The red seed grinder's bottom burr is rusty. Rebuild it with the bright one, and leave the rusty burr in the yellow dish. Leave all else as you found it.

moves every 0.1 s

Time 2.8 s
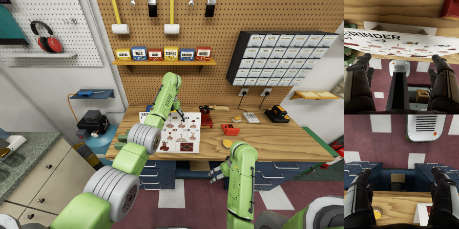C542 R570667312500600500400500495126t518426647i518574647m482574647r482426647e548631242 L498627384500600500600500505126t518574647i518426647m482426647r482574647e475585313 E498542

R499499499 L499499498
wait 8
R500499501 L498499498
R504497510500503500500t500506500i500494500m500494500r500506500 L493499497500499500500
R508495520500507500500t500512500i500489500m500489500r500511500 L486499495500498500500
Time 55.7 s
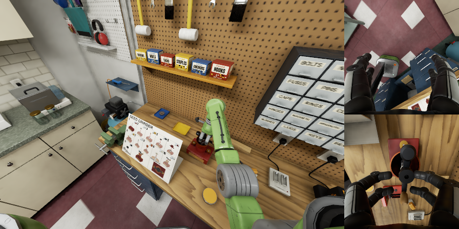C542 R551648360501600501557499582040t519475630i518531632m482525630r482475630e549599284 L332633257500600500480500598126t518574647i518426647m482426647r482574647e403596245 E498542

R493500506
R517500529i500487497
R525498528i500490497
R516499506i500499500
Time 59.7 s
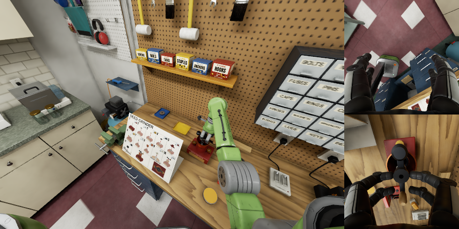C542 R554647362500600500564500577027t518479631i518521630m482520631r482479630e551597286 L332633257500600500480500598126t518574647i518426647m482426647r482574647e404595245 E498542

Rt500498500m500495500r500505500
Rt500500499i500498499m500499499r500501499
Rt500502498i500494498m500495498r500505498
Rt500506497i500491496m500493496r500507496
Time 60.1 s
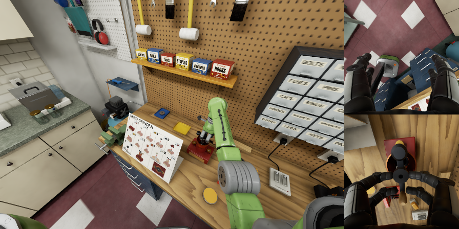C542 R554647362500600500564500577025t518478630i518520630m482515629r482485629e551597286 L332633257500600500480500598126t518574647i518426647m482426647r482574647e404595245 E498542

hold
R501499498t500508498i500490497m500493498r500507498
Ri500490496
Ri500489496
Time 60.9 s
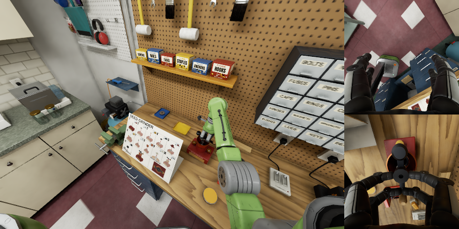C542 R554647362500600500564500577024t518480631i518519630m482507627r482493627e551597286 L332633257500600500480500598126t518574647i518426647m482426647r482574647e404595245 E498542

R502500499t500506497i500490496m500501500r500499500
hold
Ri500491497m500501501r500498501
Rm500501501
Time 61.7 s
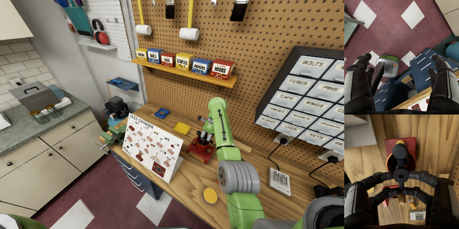C542 R554647362500600500559500581024t518480631i518520631m482509628r482491628e552598286 L332633257500600500480500598126t518574647i518426647m482426647r482574647e404595245 E498542

R503500501500484500500i500490496r500501500
R503499501500484500500
R503499501500484500500m500499499r500501499
R503498501500485500500
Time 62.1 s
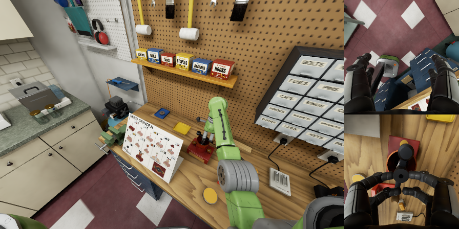C542 R555647363500600500539500592024t518480631i518519631m482508627r482492627e552598287 L332633257500600500480500598126t518574647i518426647m482426647r482574647e404595245 E498542

R502497500500491500500
R502496499
hold
hold
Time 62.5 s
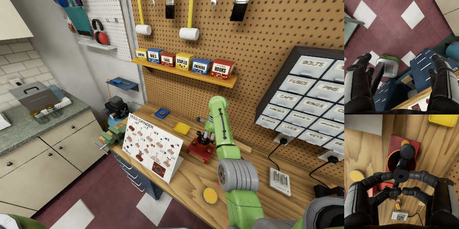C542 R555646363500600500534500594024t518480631i518519631m482508627r482492627e552598288 L332633257500600500480500598126t518574647i518426647m482426647r482574647e404595245 E498542

hold
R501489499
R501478499
R501471499
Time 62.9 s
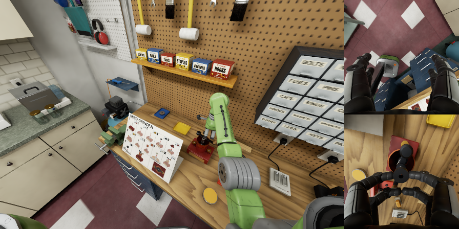C542 R555642363500600500534500594024t518480631i518519631m482508627r482492627e552595288 L332633257500600500480500598126t518574647i518426647m482426647r482574647e404595245 E498542

R501471498
R500471499500501500500
R499476498500504500500
R495492493500506501500
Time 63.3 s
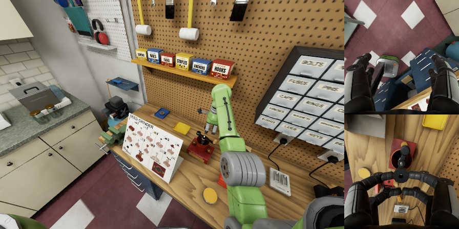C542 R554630363500600501537499593024t518480631i518519631m482508627r482492627e551588289 L332633257500600500480500598126t518574647i518426647m482426647r482574647e404595245 E498542

R491510487500509501500
R486526477500513500500
R483535468500516500500
R482539461499517500500
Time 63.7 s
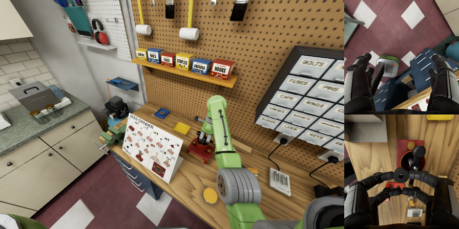C542 R548641353500600501554499584024t518480631i518519631m482508627r482492627e549598280 L332633257500600500480500598126t518574647i518426647m482426647r482574647e404595245 E498542

R483539459499517500500
R483539459499517500500
R484539459499516501500
R485540459499514501500
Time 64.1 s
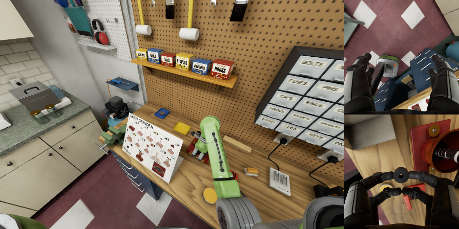C542 R541657336500600500573500569024t518480631i518519631m482508627r482492627e548611264 L332633257500600500480500598126t518574647i518426647m482426647r482574647e404595246 E498542

R486541460499513500500
R488543462500512500500
R489545465500510501500
R491548471500508501500
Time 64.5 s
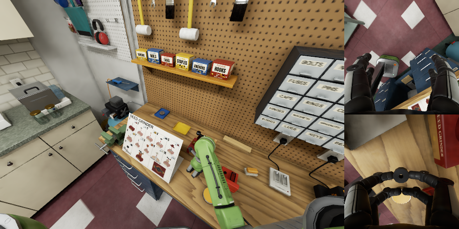C542 R535676322500600500583500556024t518480631i518519631m482508627r482492627e549619247 L332633257500600500480500598126t518574647i518426647m482426647r482574647e404595246 E498542

R493550477500506500500
R497545486500504500500
R499537494
R501525499500501501500
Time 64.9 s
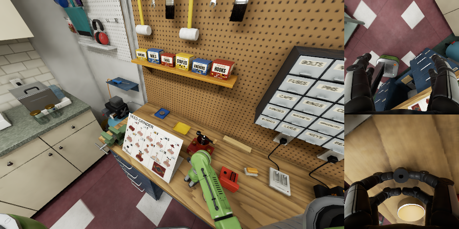C542 R534693317500600500585500552024t518480631i518519631m482508627r482492627e550625242 L332633257500600500480500598126t518574647i518426647m482426647r482574647e404595246 E498542

R501515499
R501506499
hold
Ri499489495
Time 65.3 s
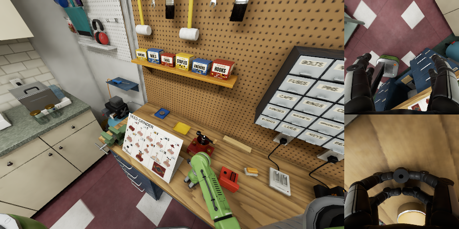C542 R534696317500600500586500552024t518480631i518520631m482508627r482492627e550626242 L332633257500600500480500598126t518574647i518426647m482426647r482574647e404595246 E498542

hold
Rt500504498i499492496
Rt500501499i500497499
Rt500499500i500501500m500501500
Rt500499500m500502500r500498500
Rt500499500i500502500m500503500r500497500
Rt500498500i500502500m500503500r500497500
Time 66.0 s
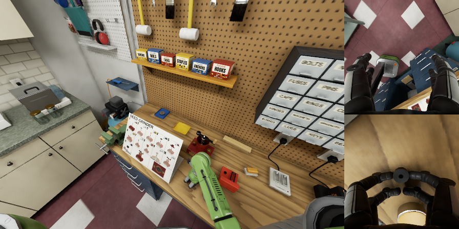C542 R534696316500600500586500552028t518477631i518522631m482510627r482490627e550626242 L332633257500600500480500598126t518574647i518426647m482426647r482574647e404595246 E498542

Rt500495500i500506500m500508501r500492501
Rt500490501i500510500m500515503r500485503
Rt500492501m500515503r500485503
Ri500507500
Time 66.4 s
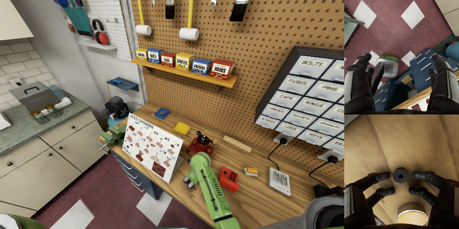C542 R534696317500600500586500552045t518469631i518530631m482524630r482476629e550626242 L332633257500600500480500598126t518574647i518426647m482426647r482574647e404595246 E498542

Rt501496500i500499500m500506502r500494502
Rt500502500m500503501
hold
Rt500501501i500499500
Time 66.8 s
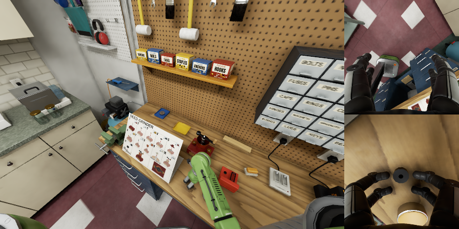C542 R534696317500600500586500552043t518470631i518529631m482528631r482472631e550626242 L332633257500600500480500598126t518574647i518426647m482426647r482574647e404595246 E498542

Rt500502499i500494498m500496498r500504498
Rt500502499i500499500m500500499r500500499
Rm500501500r500499500
R501500500m500502501r500498501
R500500500
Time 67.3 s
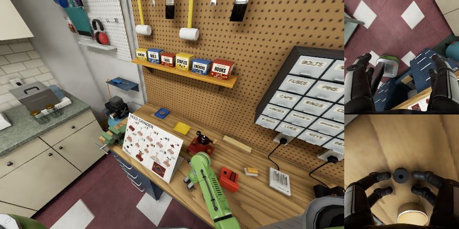C542 R534696317500600500586500552039t518472630i518527630m482528630r482472630e550626242 L332633257500600500480500598126t518574647i518426647m482426647r482574647e404595246 E498542

hold
hold
hold
R501489500t500502500i500499500m500498500r500502500e500490500
R501477500t500504499i500495498m500495498r500505498e500487500
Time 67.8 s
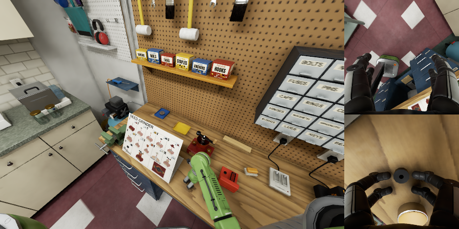C542 R534695317500600500586500552039t518473630i518528630m482528630r482472631e550626242 L332633257500600500480500598126t518574647i518426647m482426647r482574647e404596246 E498542

R502464502t500506498i500491497m500491497r500509497e500488501
R503457505t500506498i500490497m500491497r500509497e499493505
R505450513500499500500t500498502i500503502m500503502r500497502e497494515
R507450521500497500500t500496502e496495525
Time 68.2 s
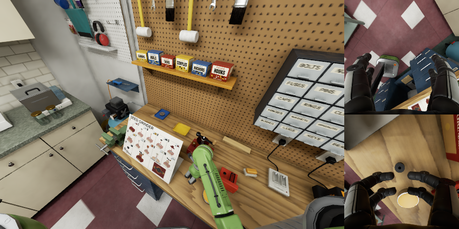C542 R534680320500600501585500552025t518478629i518520628m482520628r482480628e549623244 L332635258500600500480500598126t518574647i518426647m482426647r482574647e404598246 E498542

R510452528499496500500e495492534
R512454533499495500500e496488540
R514457536499493500500
R515459538500491499500
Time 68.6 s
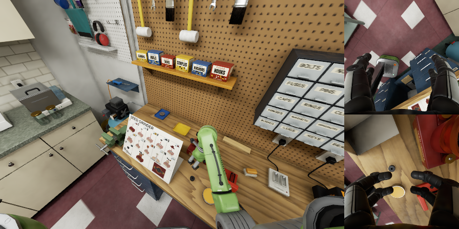C542 R538661332499600500581501558036t518474631i518526631m482526631r482474631e548619259 L332635257500600500480500598126t518574647i518426647m482426647r482574647e404598246 E498542

R517460539500489499500
R517461539501488500500
R519462538501487500500
R520463537501487500500
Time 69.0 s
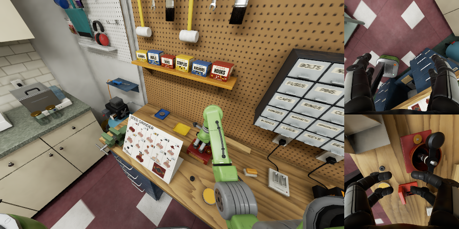C542 R545645349500600499570500571036t518474631i518526631m482526631r482474631e548607276 L332635257500600500480500598126t518574647i518426647m482426647r482574647e404598246 E498542

R521466534501488500500
R521471529501490500500
R517483519501494500500
R512497510501497500500
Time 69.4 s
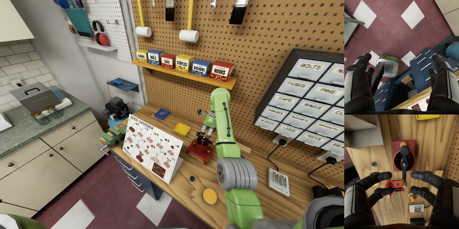C542 R552634361500600499560501580036t518474631i518526631m482526631r482474631e551597289 L332635257500600500480500598126t518574647i518426647m482426647r482574647e404598245 E498542

R507514502e502510503
R503526499501499500500e500514496
R501528498e499513495
R501521499
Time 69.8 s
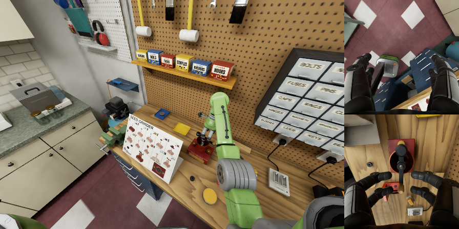C542 R554641362500600500558501581036t518474631i518526631m482526631r482474631e552601289 L332635257500600500480500598126t518574647i518426647m482426647r482574647e404597245 E498542

R501512500
R501506499
hold
hold
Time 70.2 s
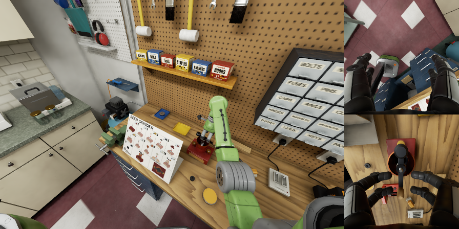C542 R554645362500600500558500582036t518474631i518526631m482526631r482474631e552603288 L332635257500600500480500598126t518574647i518426647m482426647r482574647e404597245 E498542

R501499499
hold
hold
hold
R500507499500502500500
